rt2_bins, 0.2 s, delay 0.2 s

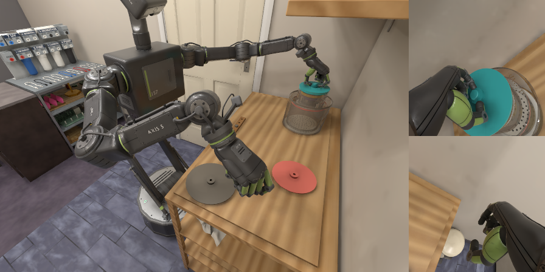R 644 -209 254, 3 1 -100, 100 0 4, 20, tips 16 23 106, 17 72 107, 6 44 74, -10 40 66, -21 39 60. L 607 533 234, 4 0 -100, -100 -7 -4, 15, tips 19 -26 107, 18 -67 109, 6 -45 62, -10 -43 56, -22 -42 51. Base. Camera 751 -480 635, -51 59 -62, 77 63 -3

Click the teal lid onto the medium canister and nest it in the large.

0 128 128 128 128 128 128 201 128 128 128 128 128 128 128 128 128 128 128 128 128 128 128 128 128 106 128 128 128 255 128 128 128 128 128 128 128 128 128 128 128 128 128 128 128 128 128 128
